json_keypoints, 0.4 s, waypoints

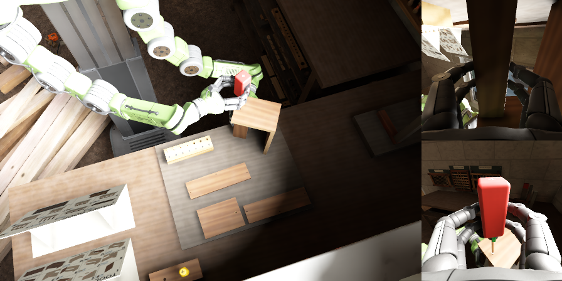R 361 441 1248, -27 95 -14, 96 28 2, 35, tips 19 -24 145, 18 27 146, -18 27 146, -18 -24 145. L 364 466 955, 86 -51 -2, 51 86 2, 53, tips 19 34 146, 18 -35 146, -18 -34 146, -18 34 146. Base. Camera 901 188 2208, -37 10 -92, 30 95 -2
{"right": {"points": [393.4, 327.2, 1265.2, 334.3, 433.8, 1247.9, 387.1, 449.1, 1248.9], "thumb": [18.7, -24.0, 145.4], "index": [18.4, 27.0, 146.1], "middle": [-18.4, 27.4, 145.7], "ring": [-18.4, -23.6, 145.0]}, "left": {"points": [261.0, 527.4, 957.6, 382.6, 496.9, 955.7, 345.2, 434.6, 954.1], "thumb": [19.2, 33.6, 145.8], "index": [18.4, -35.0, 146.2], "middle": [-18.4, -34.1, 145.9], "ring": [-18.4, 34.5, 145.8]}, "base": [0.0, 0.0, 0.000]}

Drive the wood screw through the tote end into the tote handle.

{"right": {"points": [392.2, 327.7, 1242.4, 341.8, 436.6, 1222.4, 380.7, 447.2, 1222.5], "thumb": [18.5, 14.6, 123.6], "index": [18.4, -26.0, 112.0], "middle": [-18.4, -25.6, 112.8], "ring": [-18.4, 26.3, 113.1]}, "left": {"points": [261.4, 526.5, 956.9, 379.5, 490.7, 954.4, 350.1, 440.8, 953.2], "thumb": [18.6, -6.8, 128.0], "index": [14.4, 21.0, 116.2], "middle": [-22.4, 20.9, 116.9], "ring": [-22.4, -20.5, 115.8]}, "base": [0.1, -0.5, 0.000]}
